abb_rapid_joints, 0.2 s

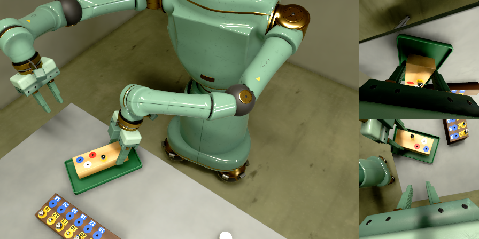R joints 109 39 -70 62 -132 127 -100, 655 -290 172, 5 25 -97, 98 -18 1, 34. L joints 89 -6 -64 61 -157 97 169, 654 -102 43, 33 -27 -91, 64 77 0, 60. Torso joints 179. Camera 1053 294 851, -57 -27 -78, -43 91 0
T_ROB_R: MoveAbsJ [109.2,38.8,-69.6,61.8,-131.5,127.3,-99.7], vmax, fine, tool0;
T_ROB_R: g_MoveTo 33.8;
T_ROB_L: MoveAbsJ [88.8,-5.8,-63.6,61.5,-157.5,97.0,169.5], vmax, fine, tool0;
T_ROB_L: g_MoveTo 59.7;
Set_torso [178.6];

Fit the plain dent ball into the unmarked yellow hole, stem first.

T_ROB_R: MoveAbsJ [109.2,38.8,-69.6,61.9,-131.5,127.2,-99.7], vmax, fine, tool0;
T_ROB_L: MoveAbsJ [88.4,-5.6,-63.7,61.8,-157.6,96.6,169.6], vmax, fine, tool0;
T_ROB_L: g_MoveTo 43.9;
